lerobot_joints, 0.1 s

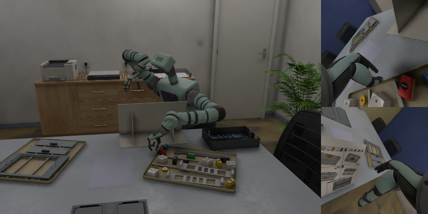R joints 159 51 -92 104 -109 99 -125, 487 4 310, 0 0 -100, 100 0 0, 81, tips 13 -10 103, 18 89 104, 3 90 105. L joints 58 89 -34 95 119 -64 1, 603 374 61, 0 0 -100, -82 57 0, 7, tips 13 -24 104, 13 -51 105, 5 -36 58. Torso joints 87. Base. Camera 1404 1439 742, -59 -74 -31, -78 62 0
{"right_j1.pos": 158.9, "right_j2.pos": 50.6, "right_j3.pos": -92.1, "right_j4.pos": 104.4, "right_j5.pos": -109.0, "right_j6.pos": 99.4, "right_j7.pos": -125.0, "right_grip.pos": 100, "right_thumb_x.pos": 12.6, "right_thumb_y.pos": -10.3, "right_thumb_z.pos": 103.3, "right_index_x.pos": 17.8, "right_index_y.pos": 89.0, "right_index_z.pos": 104.3, "right_middle_x.pos": 3.4, "right_middle_y.pos": 89.6, "right_middle_z.pos": 105.3, "left_j1.pos": 58.4, "left_j2.pos": 89.1, "left_j3.pos": -33.8, "left_j4.pos": 94.7, "left_j5.pos": 118.6, "left_j6.pos": -64.4, "left_j7.pos": 1.0, "left_grip.pos": 9, "left_thumb_x.pos": 13.1, "left_thumb_y.pos": -24.2, "left_thumb_z.pos": 104.2, "left_index_x.pos": 13.2, "left_index_y.pos": -51.4, "left_index_z.pos": 105.2, "left_middle_x.pos": 5.4, "left_middle_y.pos": -35.9, "left_middle_z.pos": 58.0, "t1.pos": 86.9, "forward.pos": 0.0, "left.pos": 0.0, "turn_left.pos": 0.0}

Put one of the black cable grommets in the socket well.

{"right_j1.pos": 158.9, "right_j2.pos": 50.6, "right_j3.pos": -92.1, "right_j4.pos": 104.4, "right_j5.pos": -109.0, "right_j6.pos": 99.4, "right_j7.pos": -125.0, "right_grip.pos": 100, "right_thumb_x.pos": 12.6, "right_thumb_y.pos": -10.3, "right_thumb_z.pos": 103.3, "right_index_x.pos": 17.8, "right_index_y.pos": 89.0, "right_index_z.pos": 104.3, "right_middle_x.pos": 3.4, "right_middle_y.pos": 89.6, "right_middle_z.pos": 105.3, "left_j1.pos": 63.4, "left_j2.pos": 93.2, "left_j3.pos": -32.7, "left_j4.pos": 95.9, "left_j5.pos": 123.0, "left_j6.pos": -70.7, "left_j7.pos": 7.3, "left_grip.pos": 9, "left_thumb_x.pos": 12.8, "left_thumb_y.pos": -25.2, "left_thumb_z.pos": 104.5, "left_index_x.pos": 12.8, "left_index_y.pos": -52.3, "left_index_z.pos": 104.8, "left_middle_x.pos": 5.4, "left_middle_y.pos": -37.1, "left_middle_z.pos": 60.3, "t1.pos": 87.0, "forward.pos": -0.1, "left.pos": 0.1, "turn_left.pos": 0.0}
